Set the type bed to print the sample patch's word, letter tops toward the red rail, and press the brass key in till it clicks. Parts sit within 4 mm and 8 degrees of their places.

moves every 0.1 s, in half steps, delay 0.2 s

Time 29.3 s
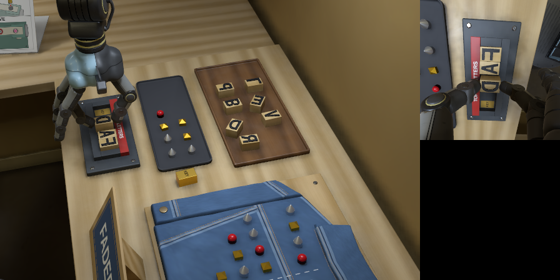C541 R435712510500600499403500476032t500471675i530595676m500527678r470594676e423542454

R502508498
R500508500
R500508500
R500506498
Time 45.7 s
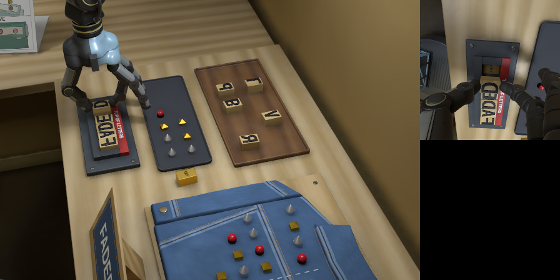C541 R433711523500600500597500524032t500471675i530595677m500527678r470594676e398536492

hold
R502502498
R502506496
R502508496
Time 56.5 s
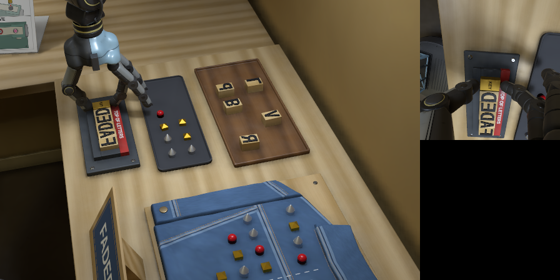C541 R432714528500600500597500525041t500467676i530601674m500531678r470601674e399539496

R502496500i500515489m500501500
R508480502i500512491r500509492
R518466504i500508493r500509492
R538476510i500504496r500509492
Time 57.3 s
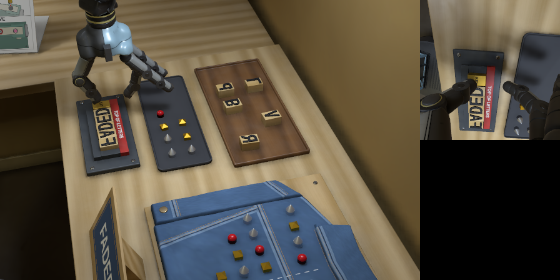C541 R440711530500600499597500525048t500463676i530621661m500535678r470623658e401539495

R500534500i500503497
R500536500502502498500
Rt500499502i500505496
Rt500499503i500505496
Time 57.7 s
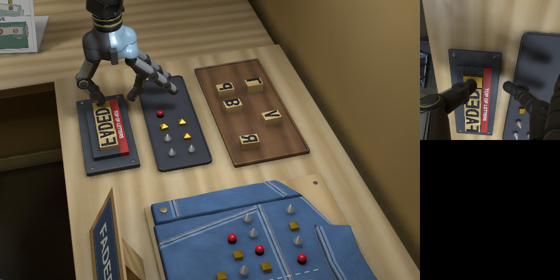C541 R440713530497600499597504525047t500464674i530620662m500535678r470625657e405541494

hold
R500528500t500499504i500503497
R500510500t500498504
R500486500
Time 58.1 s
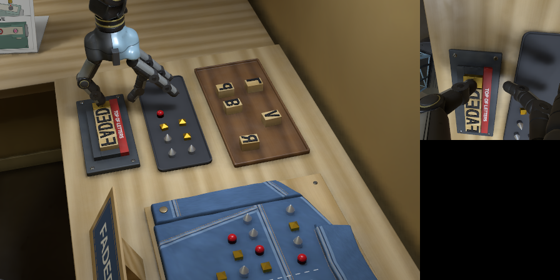C541 R440713530495600499597505524047t500464674i530624658m500535678r470624657e406541494

R498458500
R496430496502500492500
R492414482t500501499
R490412464t500501498
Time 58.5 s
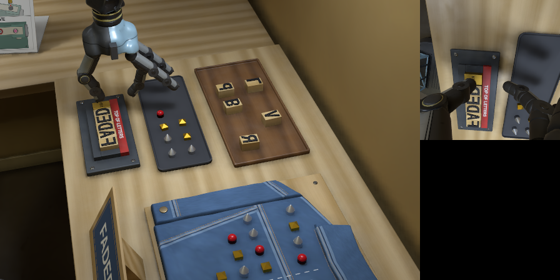C541 R441705530499600500597501524049t500462678i530625657m500535678r470624657e399536491

R484426440
R479448424
R480470432
R488484454
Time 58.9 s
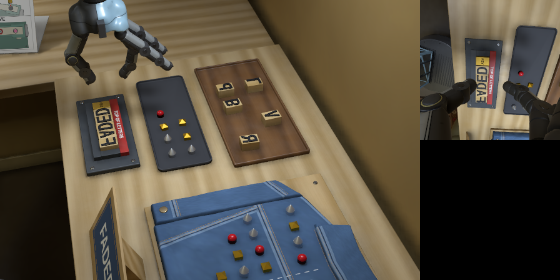C541 R437690519500600501597499524048t500463676i530625657m500534678r470624657e387525477

R494494474
R498498488
R500500494
R500500498
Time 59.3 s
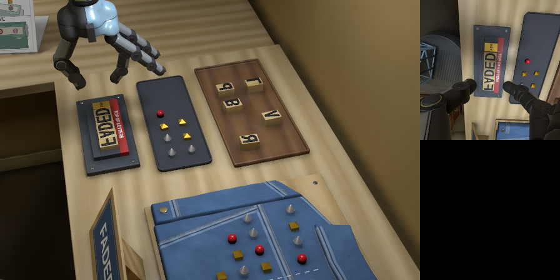C541 R435688512500600500597500524048t500463676i530625657m500535678r470624657e384523473

hold
hold
hold
hold
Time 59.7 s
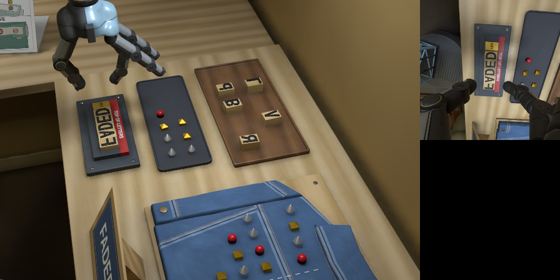C541 R435688512500600500597500524048t500463676i530625657m500535678r470624657e384523473

hold
hold
hold
hold
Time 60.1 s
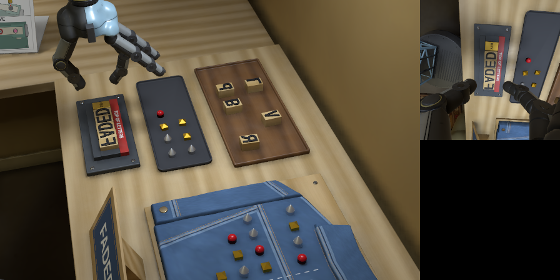C541 R435688512500600500597500524048t500463676i530625657m500535678r470624657e384523473

hold
hold
hold
hold
hold
hold
hold
hold
R500500500
done
